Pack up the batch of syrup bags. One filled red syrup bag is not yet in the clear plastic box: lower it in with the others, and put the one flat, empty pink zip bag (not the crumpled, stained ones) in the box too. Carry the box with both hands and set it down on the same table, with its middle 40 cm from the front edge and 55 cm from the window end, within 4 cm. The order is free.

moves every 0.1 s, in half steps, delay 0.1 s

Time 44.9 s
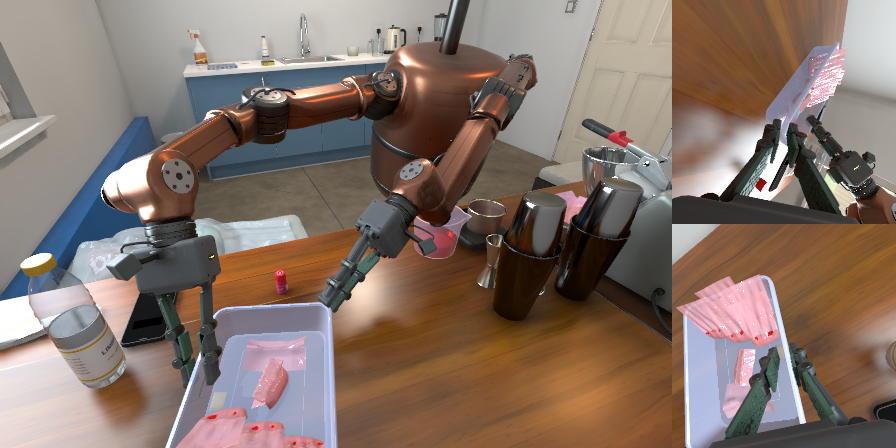C532 R448603325515587454401514494023e458544440 L495602357437550441464414465017e594547461

R498480511 L512492508
R496464519 L520482517
R493446528e479458527 L526468528
R491430536 L533446534
R488418543 L538430539
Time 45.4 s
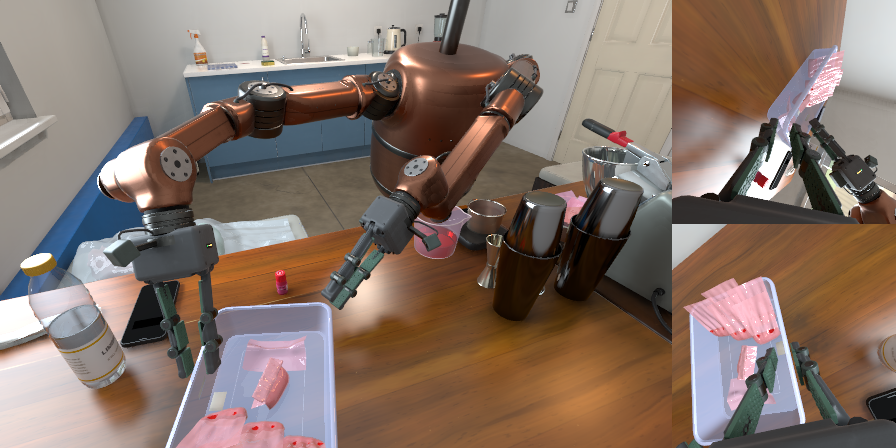C532 R448600327515587454401514494026e456541443 L497601358437550440464414465023e602542457

R487414547500500500500 L543418541
R486416545 L543416543
R491432536 L535430534
R495450525 L525448526
R497474515 L514476511
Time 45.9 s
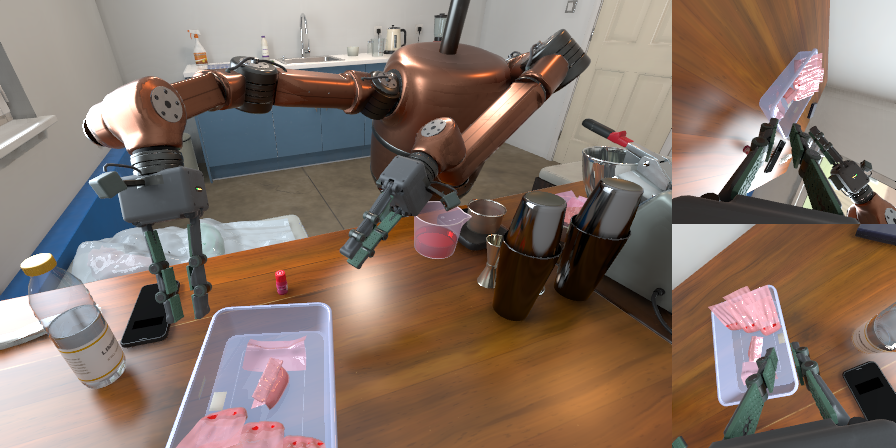C532 R444581336515587453401513494026e450530453 L506583367437549440464413466023e618523454

hold
R500496502 L502498502
hold
hold
hold
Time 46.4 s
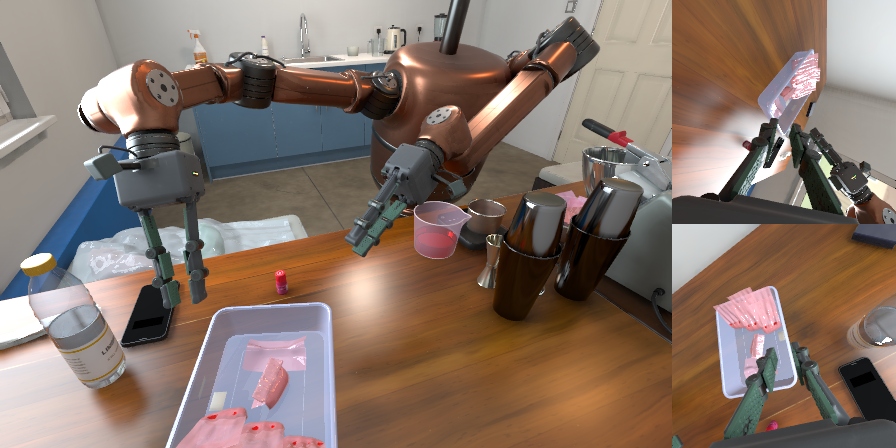C532 R444578338515587454401514494026e450528454 L507580369437550441464413465023e620519454

hold
L502500500
hold
hold
hold
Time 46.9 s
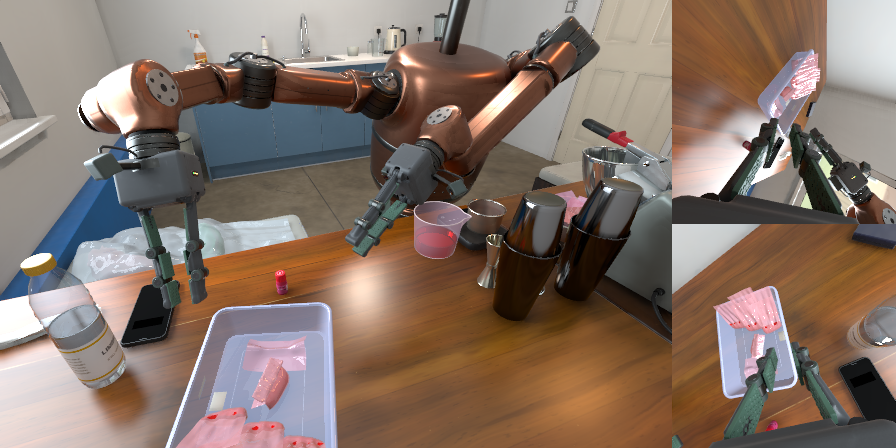C532 R444578338515587454401514494026e450528454 L507580369437550441464413465023e620519454

hold
hold
hold
hold
hold
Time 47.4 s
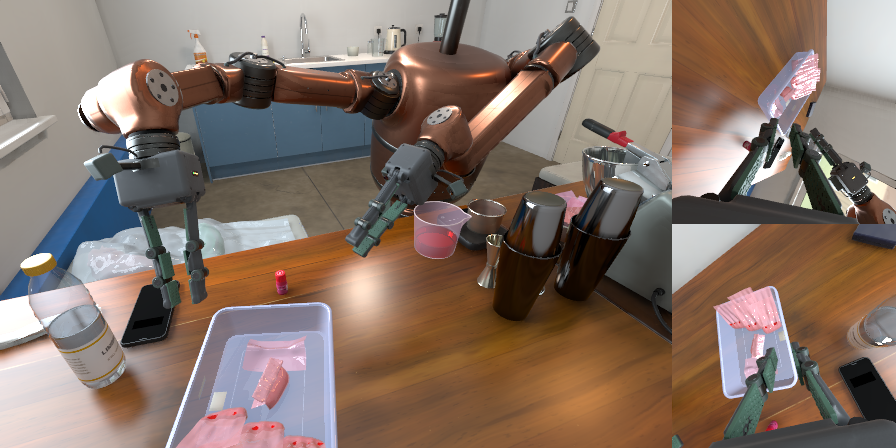C532 R444578338515587454401514494026e450528454 L507580369437550441464413465023e620519454

done
